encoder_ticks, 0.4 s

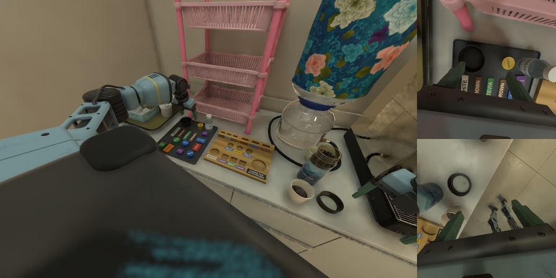R joints 89 43 -77 102 86 -98 92, 450 -216 162, 0 0 -100, -56 -83 0, 100. L joints 85 63 -83 64 84 -69 11, 541 569 96, 27 5 -96, 16 -99 0, 85. Torso joints 519. Base. Head 39 43. Camera 74 52 548, 57 45 -68, 62 -78 0
3059,2540,1168,3212,3023,932,3097,100,3017,2761,1106,2772,2998,1262,2173,85,519,0,0,2048,2486,2539

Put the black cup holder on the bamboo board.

3058,2540,1168,3211,3024,932,3097,100,2995,2715,1115,2636,3006,1280,2126,85,519,0,0,2048,2486,2539
